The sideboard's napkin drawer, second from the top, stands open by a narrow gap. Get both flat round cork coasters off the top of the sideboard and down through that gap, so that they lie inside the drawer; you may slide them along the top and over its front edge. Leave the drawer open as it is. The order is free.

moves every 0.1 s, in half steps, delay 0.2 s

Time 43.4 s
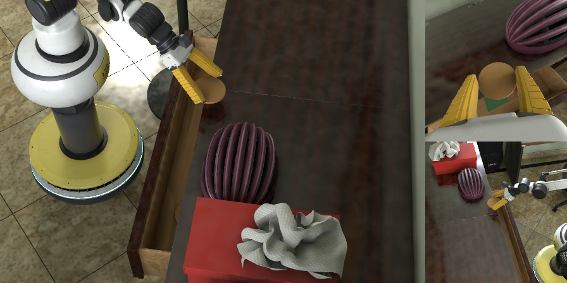C554 R492843535563571469455501411088e378750619

R412526426503522508500
R418534424505524510500
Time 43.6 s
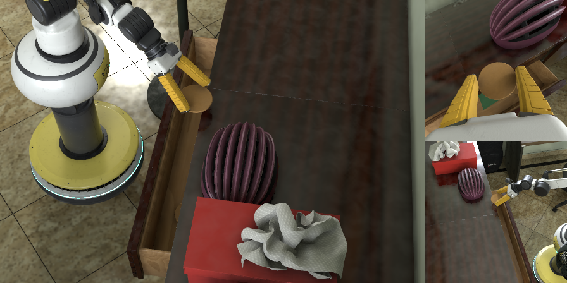C554 R485844529560573466450501414088e376750620

R424540421505522510500
R433552418507520511500
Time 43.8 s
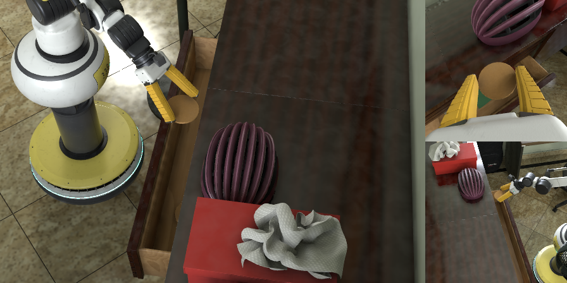C554 R473848520555575462442501418088e376750619

R448562419507518511500
R464572423509516513500
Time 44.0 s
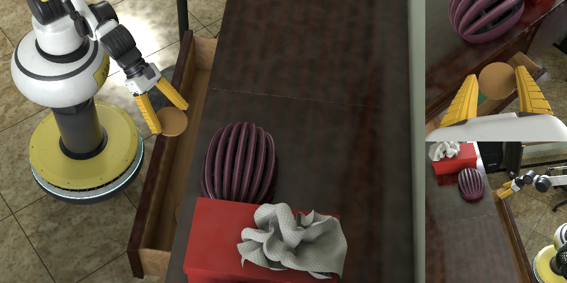C554 R466852512550577460436501423088e377751616

R476582424511514513500
R491588429511510513500
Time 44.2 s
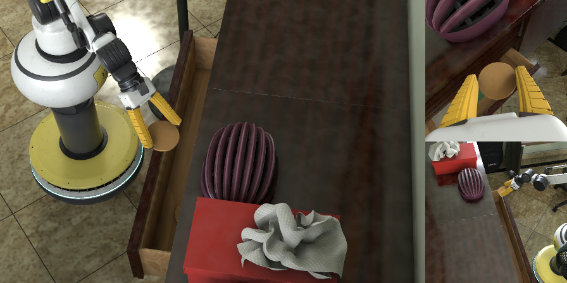C554 R461859504544580459432501427088e380752610

R501594434511508513500
R506594439511506513500
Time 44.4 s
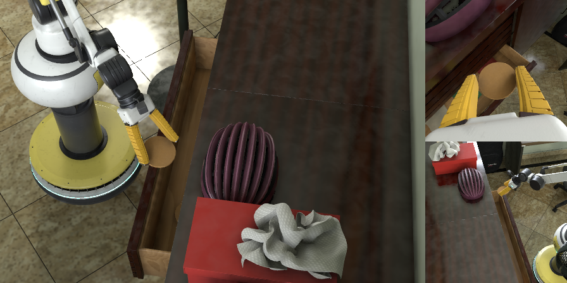C554 R459868496539583461429501430088e385755601

R508598443511504513500
R511598449511504511500
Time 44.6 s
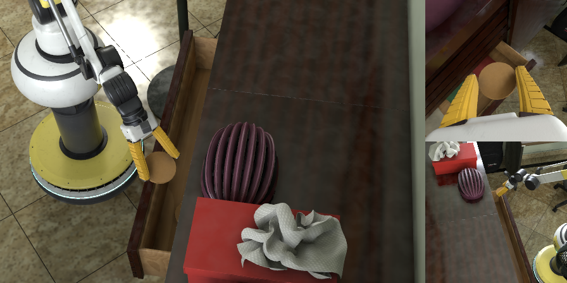C554 R459875492536586463428501431088e390760591

R515602454511504509500
R518604462509502509500
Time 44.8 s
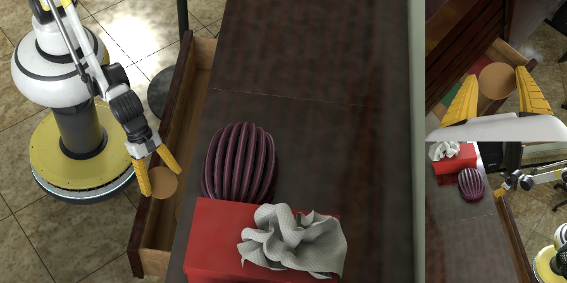C554 R460888484531589467426500432088e395766582

R521604470509500509500
R524606481507498507500
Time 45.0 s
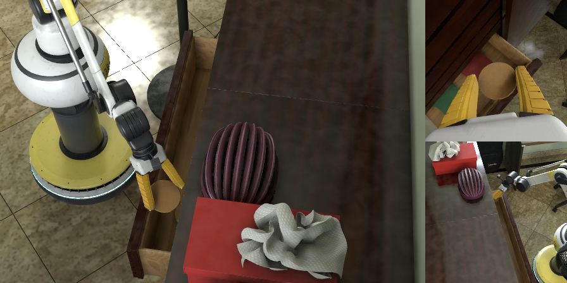C554 R462898479528591470425501434088e400774574

R527606487507496505500
R527604493505496506500
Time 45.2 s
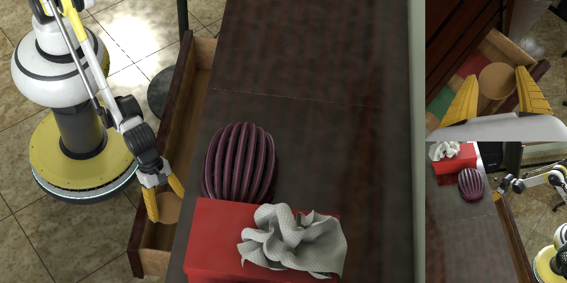C554 R464909477525593472425500433088e404782567

R524600496507498505500
R518598498507498505500
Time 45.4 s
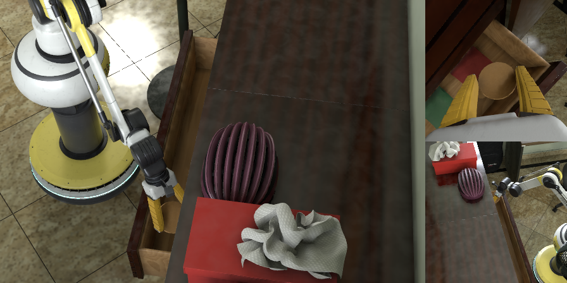C554 R467921475524594475427500432088e409791561

R514592499
R510582501504498504500
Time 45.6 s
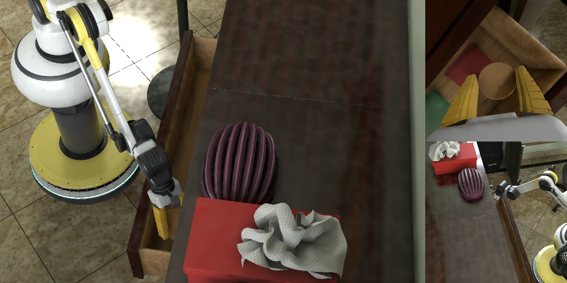C554 R469931475522595477427500432088e412800558

R508570501504500504500
R504560500504500504500
